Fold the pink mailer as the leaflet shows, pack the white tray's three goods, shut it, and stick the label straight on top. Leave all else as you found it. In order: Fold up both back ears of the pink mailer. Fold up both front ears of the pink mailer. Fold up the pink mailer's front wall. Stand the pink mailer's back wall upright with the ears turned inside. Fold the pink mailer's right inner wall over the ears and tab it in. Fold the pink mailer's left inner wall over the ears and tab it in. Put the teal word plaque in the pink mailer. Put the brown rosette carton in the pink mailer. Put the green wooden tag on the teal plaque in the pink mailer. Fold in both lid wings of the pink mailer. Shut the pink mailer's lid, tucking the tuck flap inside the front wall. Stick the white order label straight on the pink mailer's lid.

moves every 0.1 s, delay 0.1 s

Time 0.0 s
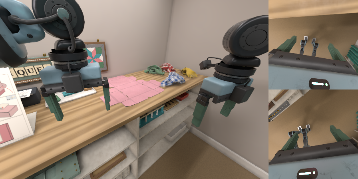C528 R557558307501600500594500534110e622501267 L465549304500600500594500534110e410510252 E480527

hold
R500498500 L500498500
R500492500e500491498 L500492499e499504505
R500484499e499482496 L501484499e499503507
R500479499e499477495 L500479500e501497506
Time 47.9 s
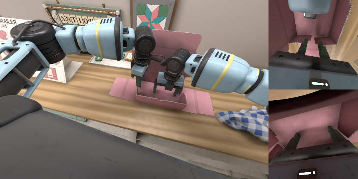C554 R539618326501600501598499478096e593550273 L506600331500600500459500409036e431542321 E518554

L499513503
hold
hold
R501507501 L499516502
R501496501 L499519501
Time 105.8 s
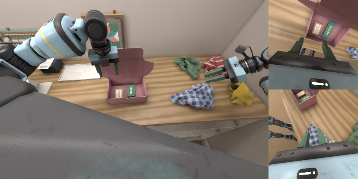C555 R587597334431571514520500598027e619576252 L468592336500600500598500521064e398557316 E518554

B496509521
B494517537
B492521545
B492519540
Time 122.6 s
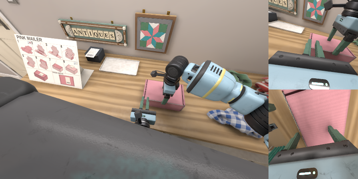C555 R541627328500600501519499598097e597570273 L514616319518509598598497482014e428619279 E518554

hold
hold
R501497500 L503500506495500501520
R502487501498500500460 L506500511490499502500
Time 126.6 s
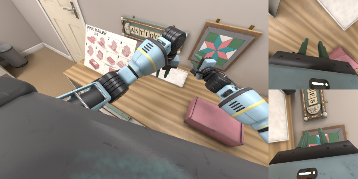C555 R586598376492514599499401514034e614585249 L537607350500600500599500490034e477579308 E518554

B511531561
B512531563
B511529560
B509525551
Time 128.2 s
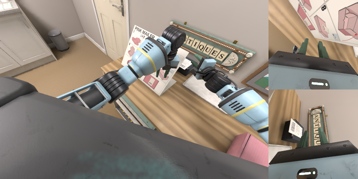C555 R587598376492514599499401514034e615585248 L537607349500600500599500490034e478579307 E518554

R499524502
R498537502
R498542503
R497545506500499500500
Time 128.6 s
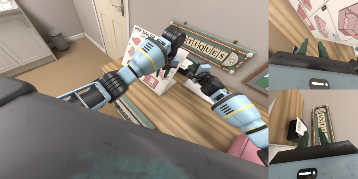C555 R586612377492514599499401514034e607594248 L537607349500600500599500490034e478579307 E518554

R497541510
R497529515
R497515517
R499505513
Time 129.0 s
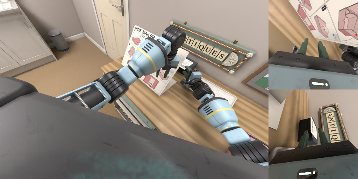C555 R585625383491513599499401513034e593601253 L537607349500600500599500490034e478579307 E518554

R499503507
hold
hold
R500499500499500500466
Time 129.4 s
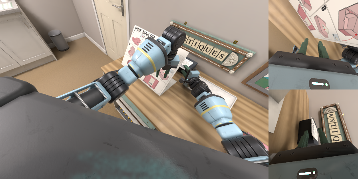C555 R584625385491514599499401514034e590601255 L537607349500600500599500490034e478579307 E518554

hold
hold
hold
hold
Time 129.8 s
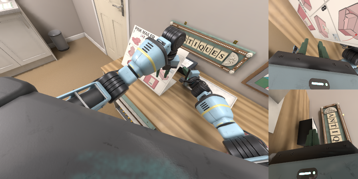C555 R584625385491514599499401514000e591600255 L537607349500600500599500490034e478579307 E518554

hold
R501495500 L500499500
R501488500 L500498500e498497503
R501477499 L500496500e496495505
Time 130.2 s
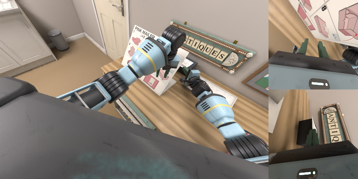C555 R584623385491514599499401514000e594599255 L537607349500600500599500489034e478578307 E518554

R501468495501500500500 L500495500e497495505
R502461485501497500500 L500494500e498495504
R503459473500493501500 L500492500e498494504
R506459459500491501500 L500490500e498493504
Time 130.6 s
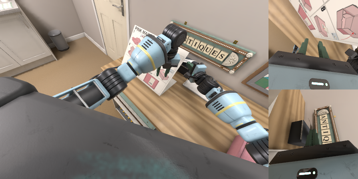C555 R586607378487514598499401514000e610589250 L537604349500600500599500490034e476576309 E518554

R507463449500489502500 L500490500e498493505
R507463445501488502500 L500488500e497491506
R507462445501488502500 L500486500e496488507
R507461445501488501500 L500484501e496486507
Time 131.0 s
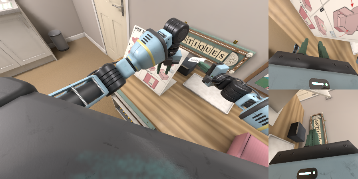C555 R589592355471513595499401513000e630574231 L537599349500600500599500490034e475572312 E518554

R506462445501487501500 L500484501e496485507
R501465444501486502500 L500483500e496485507
R492471447501486502500 L500482500e497484507
R470493464501486502500 L500483500e497485506
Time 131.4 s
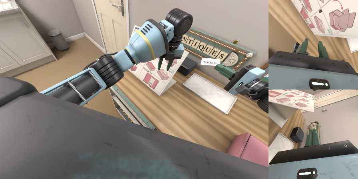C555 R589577332454511588500401513000e638559211 L537592349500600500599500490034e474565315 E518554

R449516483501486502500 L500483501e498485505
R439528495501486502500 L500486502e498487504
R440530498501488502500 L500487501e498488503
R442529498500489502500 L500488500e498489502
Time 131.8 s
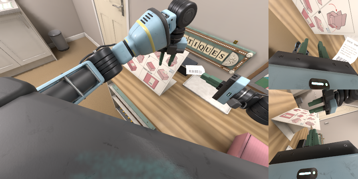C555 R566587326438509578501401512000e635569216 L537585349500600500599500489034e473559317 E518554

R445528498500490501500 L500489500e499490502
R454524499500491501500 L500491500e499492502
R462521499500493501500 L500493500e498493502
R472514499500495501500 L500493500e498492502
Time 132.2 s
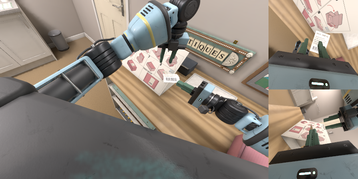C555 R545597326428507569501401512000e629580225 L537581349500600500599500489034e473555318 E518554

R481510498500496500500 L500495500e498493501
R491505499
hold
R500500500
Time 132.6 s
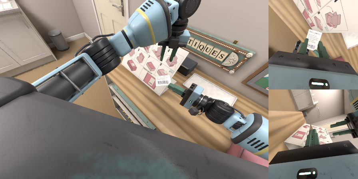C555 R540600326425507566501401511000e627582228 L537580350500600500599500489034e472553318 E518554

R500500500
hold
hold
L500500499
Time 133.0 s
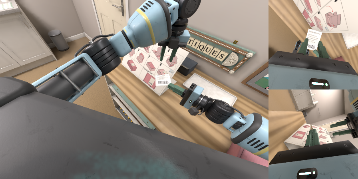C555 R540600325425507566501401512000e627582228 L537580350500600500599500489034e472553318 E518554

hold
hold
hold
B499498496
B497493484
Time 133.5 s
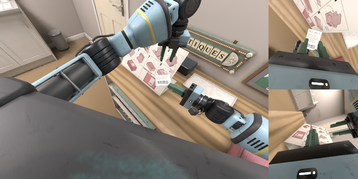C555 R540600325425507566501401512000e627582228 L537580349500600500599500489034e473553318 E518554

B494486468
B491479452
B489474441
B487472435
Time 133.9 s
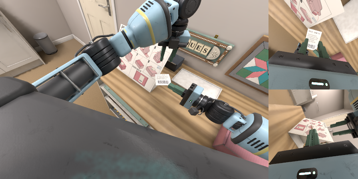C555 R540600325425507566501401512000e627582228 L537580349500600500599500489034e472553318 E518554

B486471433
B487473437
B489477445
B492482457
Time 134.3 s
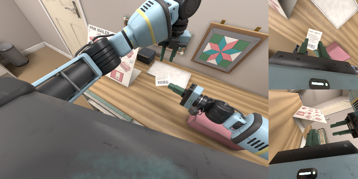C555 R540600326425507566501401511000e626582229 L537580349499600500599501489034e472553319 E518554

B495489473
B498495488
B500495489
B501489476
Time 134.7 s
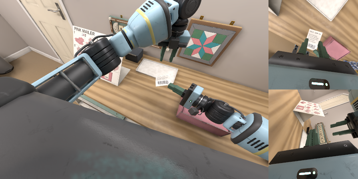C555 R540600325425507566501401512000e627582228 L537580349500600500599500489034e473553318 E518554

B500481459
B498474446
B498470437
B498469433
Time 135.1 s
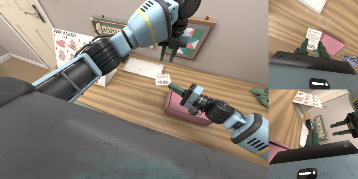C555 R540600326425507566501401512000e626582228 L537580349500600500599500489034e472553318 E518554

B498470435
B498472441
B498477451
B499484465
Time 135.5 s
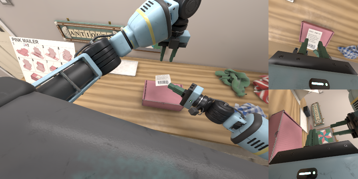C555 R540600326425507566501401512000e626582228 L537580349499600500599501489034e472553318 E518554

B500492482
R497500501500500500500
hold
hold
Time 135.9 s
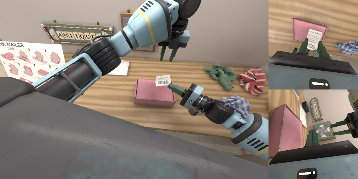C555 R540600325425507566501401512000e627583228 L537580349500600500599500489034e473553318 E518554

hold
hold
hold
hold
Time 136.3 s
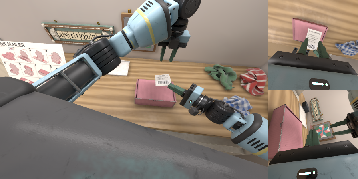C555 R540600325425507566501401511000e626583228 L537580349500600500599500489034e472553318 E518554

R500502500 L499505500
R500505500 L500511500e495503502
R499510501 L499521502e491504504
R499513502 L498528503e488504504
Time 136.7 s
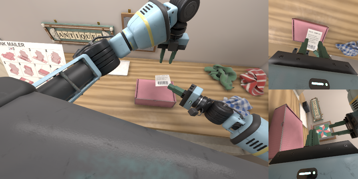C555 R540602325425507566501401512000e626584228 L537584349500600500599500489034e470554319 E518554

R498516502 L498537502e487507504
R498517501 L498540502500499499500e489512502
R499515501 L498538502
R500510501 L498529502
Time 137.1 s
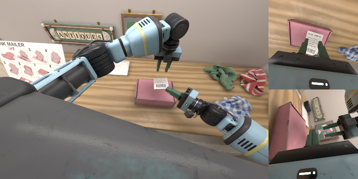C555 R539609326425507566501401511000e623589227 L536601350500600500600500490034e466559320 E518554

R499508500 L499521501
R499505501 L500512500
R500502501 L500504500
hold
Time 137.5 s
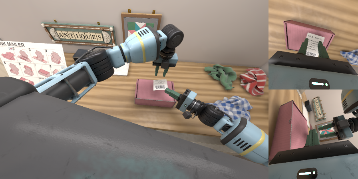C555 R539611326425507566501401511000e622590227 L535607351500600500600500490034e466563319 E518554

hold
L500500500
R500500499500499500500 L500501500
R500503496500498500500 L501504499
R500506493500498500500 L503508498
R500511495 L502513497
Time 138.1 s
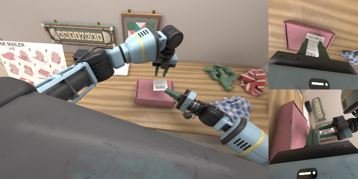C555 R539612325424507565501401511000e622590226 L536608350500600500600500490034e466564319 E518554

R500514498 L501517497
R499516500 L499520497
R500515501 L499520497500501500500
R500513500 L500519498
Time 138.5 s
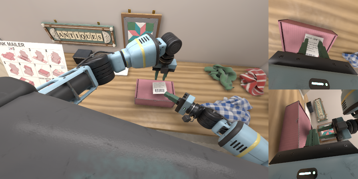C555 R539618324424507564501401511000e620594225 L536616349500600500600500490034e466568318 E518554

R500511499 L500519499
R501508500 L500515499
R500504501 L500512500
L500509500
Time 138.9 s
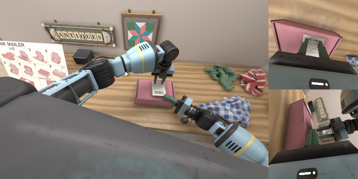C555 R539622324424507564501401511000e618596225 L536623349500600500599500489034e466571317 E518554

L500508500
hold
hold
R500499499500499500510
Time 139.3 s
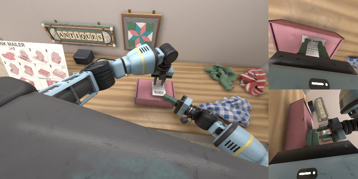C555 R539623325424507564501401511000e618596225 L536625349501600500599499489034e466572317 E518554

R500498499500499500509 L500504500
R501497499
R503498499
R507498497
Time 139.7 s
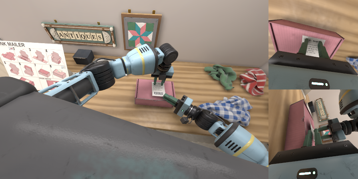C555 R539622324423507564501401512010e619595225 L536625349501600500599499489034e466572317 E518554

R510499493 L500503499
R513499489 L500499499
R516497487500500500540 L499494497
R518491485500500500540 L498492483e490500503
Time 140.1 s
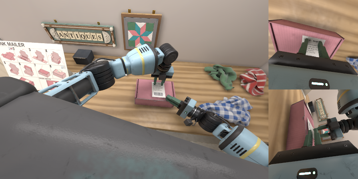C555 R544621320423507564501401512009e622593220 L536625348500600500599500489034e465572316 E518554

R519485484501500500540 L497496470e485506503
R521482481500500500529 L497506476
R523480480 L499513489
R522479482 L500508498
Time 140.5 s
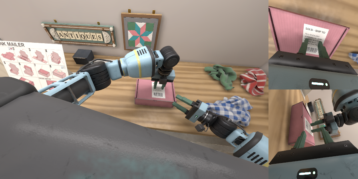C555 R553614313424507564500401512060e629585211 L535625339500600500599500489034e461575317 E518554

R518484484 L500504500
R514488488
R510491492 L500503500
R505495497 L500498500
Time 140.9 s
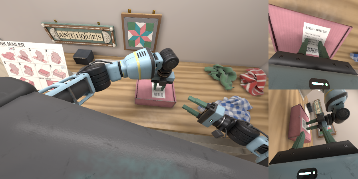C555 R560608306424507564500401512060e633579204 L535625339501600500599499490034e461575317 E518554

L500493497
L499491483
L497496470
L497507476
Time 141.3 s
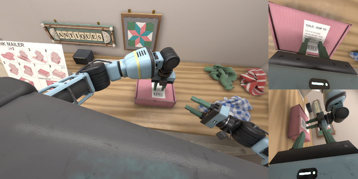C555 R561607306424507564501401512060e633578204 L535623334500600500599500489034e459576317 E518554

L498513490
L500510499
L500504500
hold
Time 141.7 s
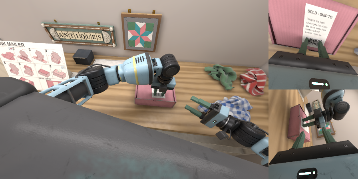C555 R561607306424507564501401512060e633578204 L534626330501600500599499489034e458578316 E518554

hold
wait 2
L500495500
L499485501500500501536
L496470502
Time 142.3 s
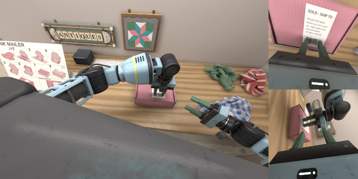C555 R561607306424507564501401512060e632578204 L534623329500600500599500489036e458577317 E518554

L491461503e492479510
L482456507e482467516
L476456509e474459518
R500501500 L475461509e473459516
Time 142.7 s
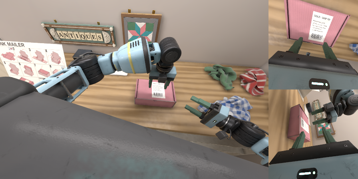C555 R561607306424507564501401512060e632578204 L527605332500600501599500489070e452564323 E518554

L478467507e477467510
L483475505e483475506
L489483504500500500500e488479504
L495493502e493489502
